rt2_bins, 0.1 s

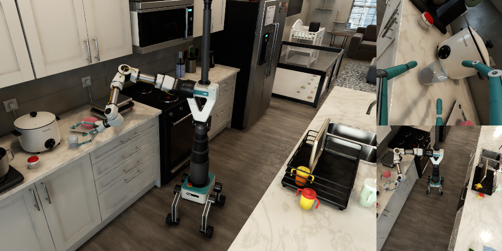R 571 -692 86, 41 -81 -42, -68 -58 45, 126, tips 0 -68 200, 61 35 200, -60 35 200. Base. Camera 1764 554 1051, -82 -31 -48, -37 93 3

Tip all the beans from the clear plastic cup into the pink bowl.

0 132 121 124 128 128 128 98 128 131 128 125 127 128 131 126 128 128 128 128
